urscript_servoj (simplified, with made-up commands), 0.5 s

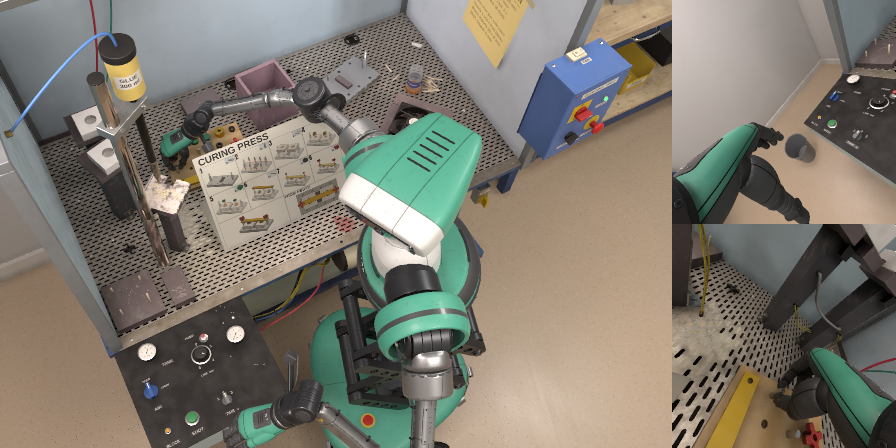R joints 75 69 -91 57 122 -33 -40, 566 -553 45, 5 0 -100, 99 16 5, 0, tips 15 38 124, 16 57 125, 6 44 68, -10 40 60, -21 40 54. L joints 11 55 18 137 56 -98 29, 410 314 254, 0 0 -100, -100 0 0, 96, tips 15 12 123, 21 -106 124, 4 -106 125, -13 -107 122, -28 -104 102. Torso joints 246. Base. Camera 366 724 1758, -12 -50 -86, -99 17 4
right: servoj([1.3119, 1.2116, -1.5854, 0.9919, 2.1244, -0.5783, -0.7027])
right: rq_move(255)
right: set_thumb([0.015, 0.038, 0.124])
right: set_index([0.016, 0.057, 0.125])
right: set_middle([0.006, 0.044, 0.068])
right: set_ring([-0.010, 0.040, 0.060])
right: set_little([-0.021, 0.040, 0.054])
left: servoj([0.1975, 0.9514, 0.3073, 2.3871, 0.9706, -1.7165, 0.4984])
left: rq_move(0)
left: set_thumb([0.015, 0.012, 0.123])
left: set_index([0.021, -0.106, 0.124])
left: set_middle([0.004, -0.106, 0.125])
left: set_ring([-0.013, -0.107, 0.122])
left: set_little([-0.028, -0.104, 0.102])
set_torso([0.246])
set_base([0.000, 0.000, 0.0000])

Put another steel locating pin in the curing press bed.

right: servoj([1.4528, 1.4217, -1.5862, 1.2386, 1.8907, -0.6594, -0.4259])
right: set_thumb([0.016, 0.050, 0.120])
right: set_index([0.018, 0.046, 0.121])
right: set_middle([0.006, 0.044, 0.064])
right: set_ring([-0.010, 0.041, 0.057])
right: set_little([-0.021, 0.041, 0.051])
left: servoj([0.1964, 0.9510, 0.3088, 2.3885, 0.9707, -1.7171, 0.4986])
